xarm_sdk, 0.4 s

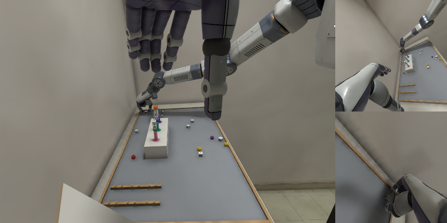R 655 -570 34, -2 -34 -94, 100 -7 0, 13, tips 15 27 124, 15 67 126, 6 43 74, -10 40 66, -21 39 60. L 479 151 363, 11 -23 -97, -40 88 -26, 96, tips 15 12 123, 21 -106 124, 4 -106 125, -13 -107 122, -28 -104 102. Base. Camera 493 349 408, 3 -92 -39, -100 -1 -7
right.set_servo_cartesian([655.1, -569.6, 34.0, 180.0, 20.0, 86.0])
right.set_gripper_position(115)
right.move_thumb(15.0, 27.1, 124.0)
right.move_index(15.1, 66.9, 125.5)
right.move_middle(6.4, 43.3, 73.7)
right.move_ring(-10.0, 40.1, 66.2)
right.move_little(-21.4, 38.7, 59.7)
left.set_servo_cartesian([479.2, 150.9, 362.9, -165.2, 0.2, -155.5])
left.set_gripper_position(850)
left.move_thumb(15.0, 12.0, 123.1)
left.move_index(21.1, -105.7, 124.2)
left.move_middle(4.0, -106.2, 125.3)
left.move_ring(-12.5, -106.9, 121.5)
left.move_little(-28.1, -104.4, 102.2)
base.move(0.0, 0.0, 0.0)

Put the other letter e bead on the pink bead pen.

right.set_servo_cartesian([654.8, -573.0, 26.0, 180.0, 20.1, 85.9])
right.set_gripper_position(27)
right.move_thumb(15.1, 32.7, 125.0)
right.move_index(16.1, 57.1, 125.7)
right.move_middle(6.4, 43.9, 73.5)
right.move_little(-21.2, 38.7, 59.8)
left.set_servo_cartesian([478.8, 150.8, 363.2, -165.1, 0.2, -155.6])
base.move(0.0, 0.2, 0.0)
